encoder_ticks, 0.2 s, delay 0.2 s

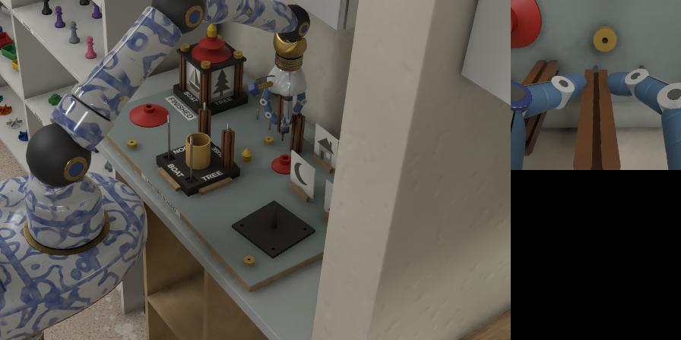R joints -7 47 -1 73 1 60 -53, 627 69 74, 0 0 -100, 51 86 0, 18, tips 0 -17 146, 15 9 146, -13 8 145. Torso joints 550. Base. Camera -397 -1144 1173, 49 62 -62, 81 -58 5
1964,2583,2037,2873,2060,2734,1445,18,0,-17,146,15,9,146,-13,8,145,550,0,0,2048

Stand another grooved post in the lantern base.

1936,2493,2040,2999,2056,2699,1476,3,0,-6,140,2,-1,138,0,1,138,550,0,0,2048
